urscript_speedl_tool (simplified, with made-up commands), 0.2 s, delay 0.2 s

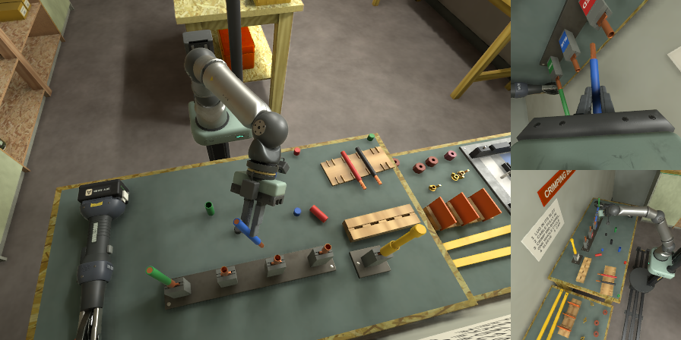R -8 575 201, -19 63 -76, 83 -31 -47, 15. Base. Camera 1938, 1 85 53, 100 -1 0

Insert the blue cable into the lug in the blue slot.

speedl(in_tool([-0.107, -0.046, 0.077, -0.14, -0.13, -0.71]), a=5)
rq_move(255)
set_base([0.000, 0.000, 0.00])
